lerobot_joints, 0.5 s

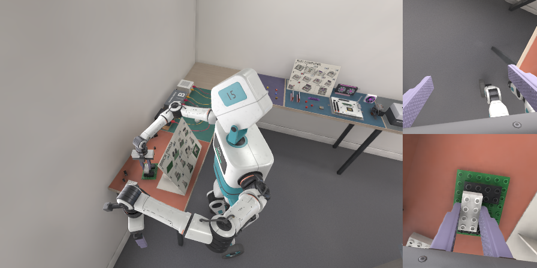R joints 81 38 -96 76 -94 77 141, 543 -246 848, 0 0 -100, -98 20 0, 31. L joints 123 35 -111 72 -64 98 -146, 532 255 1149, 0 0 -100, 0 -100 0, 128. Torso joints 394. Base. Camera 400 601 2029, -17 -67 -73, -98 21 4
{"right_j1.pos": 81.2, "right_j2.pos": 37.5, "right_j3.pos": -96.4, "right_j4.pos": 75.8, "right_j5.pos": -94.0, "right_j6.pos": 77.2, "right_j7.pos": 140.6, "right_grip.pos": 24, "left_j1.pos": 123.3, "left_j2.pos": 35.0, "left_j3.pos": -110.9, "left_j4.pos": 71.7, "left_j5.pos": -64.4, "left_j6.pos": 97.9, "left_j7.pos": -146.5, "left_grip.pos": 100, "t1.pos": 393.8, "forward.pos": 0.0, "left.pos": 0.0, "turn_left.pos": 0.0}

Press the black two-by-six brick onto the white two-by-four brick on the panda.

{"right_j1.pos": 83.7, "right_j2.pos": 37.0, "right_j3.pos": -101.2, "right_j4.pos": 75.6, "right_j5.pos": -91.2, "right_j6.pos": 74.6, "right_j7.pos": 140.7, "right_grip.pos": 37, "left_j1.pos": 123.1, "left_j2.pos": 35.2, "left_j3.pos": -111.0, "left_j4.pos": 72.1, "left_j5.pos": -64.5, "left_j6.pos": 97.5, "left_j7.pos": -146.4, "left_grip.pos": 100, "t1.pos": 396.7, "forward.pos": 0.1, "left.pos": 0.1, "turn_left.pos": 0.0}
